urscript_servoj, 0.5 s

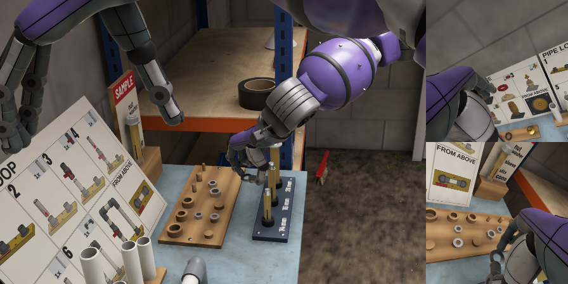R joints 87 87 -78 118 -139 79 -82, 432 -460 89, 2 -2 -100, 56 -83 3, 10, tips 18 29 107, 18 63 108, 6 45 64, -10 42 58. L joints 141 11 -78 63 -104 94 -130, 603 4 448, 0 0 -100, -100 0 0, 96, tips 15 12 123, 21 -106 124, 4 -106 125, -13 -107 122. Torso joints 435. Base. Camera 527 356 597, -4 -89 -45, -99 8 -7
servoj([1.5202, 1.5141, -1.3590, 2.0649, -2.4214, 1.3726, -1.4392]) # right
rq_move(228) # right
set_thumb([0.018, 0.029, 0.107]) # right
set_index([0.018, 0.063, 0.108]) # right
set_middle([0.006, 0.045, 0.064]) # right
set_ring([-0.010, 0.042, 0.058]) # right
servoj([2.4641, 0.1854, -1.3537, 1.0925, -1.8229, 1.6400, -2.2631]) # left
rq_move(0) # left
set_thumb([0.015, 0.012, 0.123]) # left
set_index([0.021, -0.106, 0.124]) # left
set_middle([0.004, -0.106, 0.125]) # left
set_ring([-0.013, -0.107, 0.122]) # left
set_torso([0.435])
set_base([0.000, 0.000, 0.0000])

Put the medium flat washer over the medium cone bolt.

servoj([1.4873, 1.7448, -1.3615, 2.1728, -2.3818, 1.2507, -1.4811]) # right
rq_move(255) # right
set_thumb([0.018, 0.032, 0.105]) # right
set_index([0.019, 0.059, 0.106]) # right
set_ring([-0.010, 0.041, 0.058]) # right
servoj([2.4641, 0.1847, -1.3542, 1.0914, -1.8236, 1.6395, -2.2636]) # left
